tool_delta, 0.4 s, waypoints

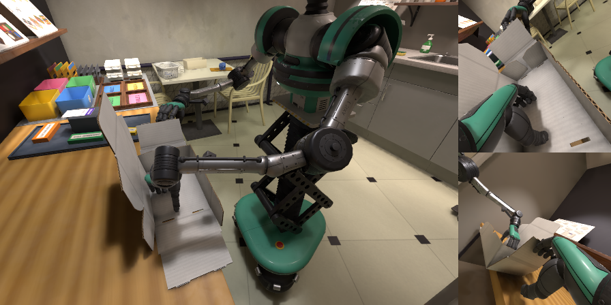R -210 377 699, -12 65 -75, -7 -76 -64, 72, tips 15 3 124, 21 90 126, 4 91 125, -13 91 122, -27 92 108. L -164 454 432, -2 100 0, 48 1 -88, 69, tips 15 -5 124, 22 -88 125, 4 -89 126, -13 -88 122, -27 -90 109. Base. Camera 1291, 0 57 82, 100 0 0

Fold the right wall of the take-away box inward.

R504542531498506484501t500501500i501502500m500500500r500500499l500501500 L502502518498502499485t506488500i500501500m498501501r500500500l500500500 B500500500
